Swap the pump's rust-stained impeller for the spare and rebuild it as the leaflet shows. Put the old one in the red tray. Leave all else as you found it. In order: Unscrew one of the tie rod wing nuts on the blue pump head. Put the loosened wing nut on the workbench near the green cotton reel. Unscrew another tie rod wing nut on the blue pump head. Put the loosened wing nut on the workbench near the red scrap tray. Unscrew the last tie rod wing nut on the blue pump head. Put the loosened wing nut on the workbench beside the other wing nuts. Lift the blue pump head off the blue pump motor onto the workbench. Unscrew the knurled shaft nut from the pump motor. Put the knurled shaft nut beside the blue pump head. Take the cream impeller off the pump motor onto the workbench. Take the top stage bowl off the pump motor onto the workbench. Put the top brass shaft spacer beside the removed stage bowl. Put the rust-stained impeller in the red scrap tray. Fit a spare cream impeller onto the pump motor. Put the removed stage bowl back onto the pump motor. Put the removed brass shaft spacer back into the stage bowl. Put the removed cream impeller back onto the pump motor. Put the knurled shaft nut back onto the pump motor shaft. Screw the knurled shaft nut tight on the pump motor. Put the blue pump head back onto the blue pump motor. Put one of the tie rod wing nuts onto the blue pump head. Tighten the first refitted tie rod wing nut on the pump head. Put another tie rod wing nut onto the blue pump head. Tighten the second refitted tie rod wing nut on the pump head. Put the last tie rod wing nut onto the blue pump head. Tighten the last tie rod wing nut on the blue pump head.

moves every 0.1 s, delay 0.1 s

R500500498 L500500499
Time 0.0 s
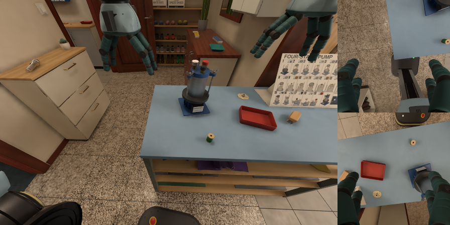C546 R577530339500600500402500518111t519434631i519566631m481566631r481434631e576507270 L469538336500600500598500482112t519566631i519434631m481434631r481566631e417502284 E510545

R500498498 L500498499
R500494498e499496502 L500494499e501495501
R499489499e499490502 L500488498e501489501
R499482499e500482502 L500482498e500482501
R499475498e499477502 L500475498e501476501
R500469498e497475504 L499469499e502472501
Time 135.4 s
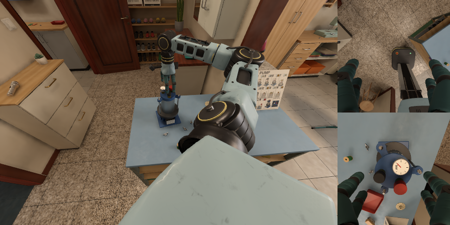C550 R496601387500600500475500597098t519443631i519557631m481557631r481444631e560551344 L391537249500600500555500583112t519566631i519434631m481434631r481566631e418501180 E443550

R500537498
R500539498
R501534498
R501525498
R501515498
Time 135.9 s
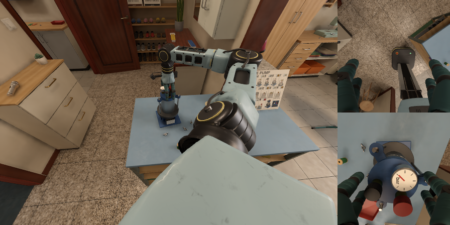C550 R496615387500600500475500597098t519443631i519557631m481557631r481444631e560552344 L391537249500600500555500583112t519566631i519434631m481434631r481566631e418501180 E443550

hold
hold
Rt500506500i500493500m500494500r500505500
Rt500512500i500487500m500488500r500511500
Rt500512500i500487500m500488500r500511500
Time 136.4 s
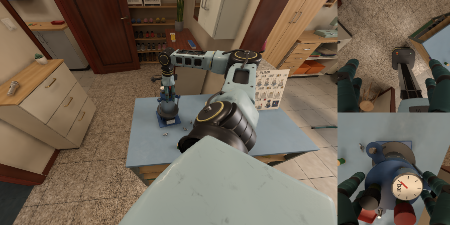C550 R496617387500600500475500597086t519449631i519551631m481552631r481448631e560553345 L391537249500600500555500583112t519566631i519434631m481434631r481566631e418501180 E443550

Rt500502500i500496500m500497500r500503500
Rt500511501i500481501m500483501r500517501
Rt500523499i500464497m500465497r500535497
Rt500530497i500456492m500457493r500544493
Ri500457492
Rm500458493
hold
Rt499527498
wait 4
R500498498
hold
hold
R501492498
R501485498
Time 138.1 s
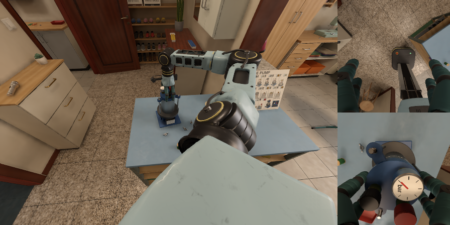C550 R496618387500600500475500597078t520453631i519547631m481548632r481452632e560553344 L391537249500600500555500583112t519566631i519434631m481434631r481566631e418501180 E443550

R500478498
R500473497
R497467494
R493463489
R482457480
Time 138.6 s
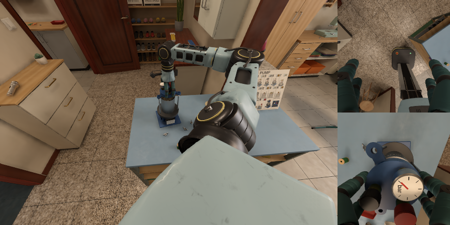C550 R496609386500600500475500597078t520453631i519547631m481548632r481452632e560551344 L391537249500600500555500583112t519566631i519434631m481434631r481566631e418501180 E443550

R471454469
R461456458
R455463451
R453479448e462524515
R453498449
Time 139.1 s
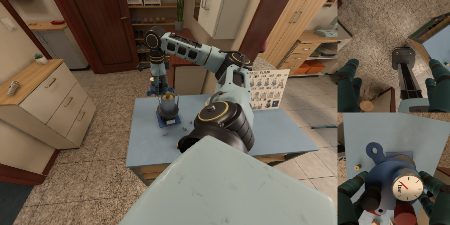C550 R481593372500600500475500597078t520453631i519547631m481548632r481452632e552558348 L391537249500600500555500583112t519566631i519434631m481434631r481566631e418501180 E443550

R457522453
R463542459
R471558466
R477568473
R483573479i501457492m501458493r501542493
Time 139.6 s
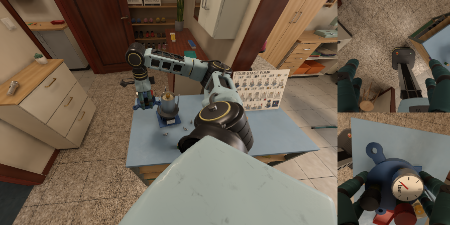C550 R467609357501600500475500597078t520453631i519547631m481548632r481452632e542567350 L391536249500600500555500583112t519566631i519434631m481434631r481566631e418501180 E443550

R488576483i501457492m501458493r501542493
R491578487i501457492m501458493r501542493
R494579489i501457492m501458493r501542493
R496579492i501457492m501458493r501542493
R498577494i501457492m501458493r501542493
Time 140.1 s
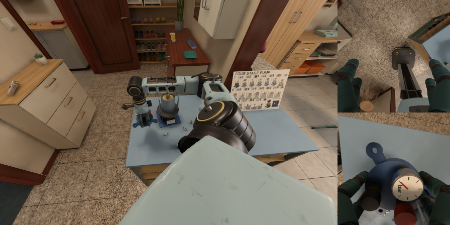C550 R463640353501600500476501597078t520453631i519547631m481548632r481452632e539578348 L391536249500600500555500583112t519566631i519434631m481434631r481566631e418501180 E443550

R500573496501500501500i502457492m502458493r502542493
R501566497i502457492m502458493r502542493
R502554498i502457492m502458493r502542493
R502542499i502457492m502458493r502542493
R502530499i502457492m502458493r502542493
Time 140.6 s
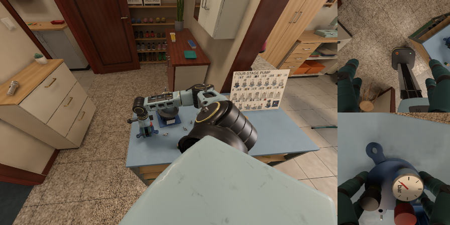C550 R462663352500600500476500597078t520453631i519547631m481548632r481452632e536586345 L391536249500600500555500583112t519566631i519434631m481434631r481566631e418501180 E443550

R502520499i502457492m502458493r502542493
R501510499i502457492m502458493r502542493
Rt498528498i502457492m502458493r502542493
R501500499i502457492m502458493r502542493
Ri502457492m502458493r502542493
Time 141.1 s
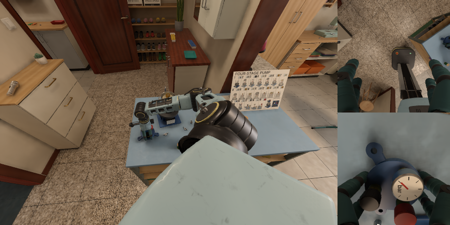C550 R462670352500600500476500597078t519453631i519547631m481548632r481452632e534589343 L391536249500600500555500583112t519566631i519434631m481434631r481566631e418501180 E443550

Ri502457492m502458493r502542493
Ri502457492m502458493r502542493
Ri502457492m502458493r502542493
Ri502457492m502458493r502542493
R500499499t499514500i501477499m501478499r501522499
Rt501500500i500499500m500499500r500499500
Rt500498500i500502500m500502500r500498500
Rt500496500i500504500m500504500r500496500
Rt499492500i500508500m500508500r500492500
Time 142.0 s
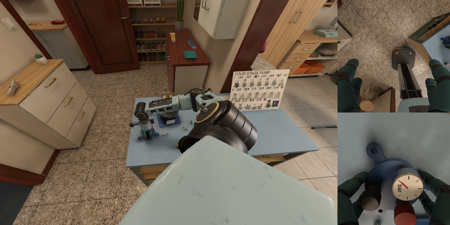C550 R462671352500600500476500597084t519450631i519550631m481550631r481450631e534589343 L391536249500600500555500583112t519566631i519434631m481434631r481566631e418501180 E443550

Rt499492500i500508500m500509500r500491500
Rt500495500i500505500m500505500r500496500
Rt500499500m500501500
R501493499
R501481499t500501500
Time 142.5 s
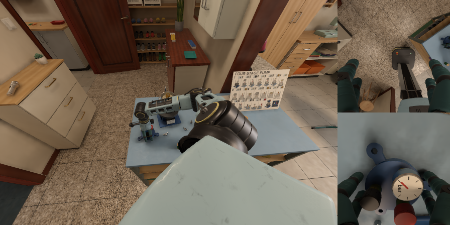C550 R462671352500600500476500597099t519442631i519557631m481558631r481443632e534589344 L391536249500600500555500583112t519566631i519434631m481434631r481566631e418501180 E443550

R501466499e505485507
R501451499500501500500e507478510
R501441498498513498500t500512500i500489500m500489500r500510500
R502436496495534495500
R504433496493554493500t500512500i500489500m500490500r500510500
